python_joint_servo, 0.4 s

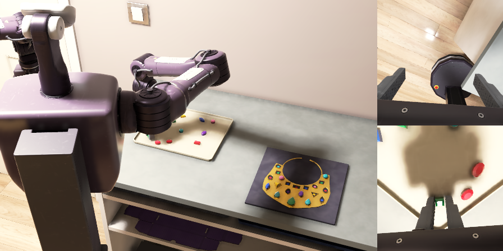R joints 83 37 -104 92 -72 -7 26, 481 -168 22, 0 0 -100, -87 -49 0, 17. L joints 123 39 -124 106 -72 21 153, 477 194 200, 0 0 -100, 0 -100 0, 110. Torso joints 783. Base. Camera -1090 -348 1320, 78 2 -63, 0 -100 -3
right.servo_j([1.445, 0.641, -1.816, 1.610, -1.253, -0.123, 0.456])
right.gripper.move(0.017)
left.servo_j([2.150, 0.678, -2.164, 1.854, -1.249, 0.364, 2.673])
left.gripper.move(0.110)
torso.move(0.783)
base.move(0.000, 0.000, 0.000)

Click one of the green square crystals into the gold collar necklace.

right.servo_j([1.450, 0.644, -1.812, 1.615, -1.260, -0.119, 0.459])
right.gripper.move(0.000)
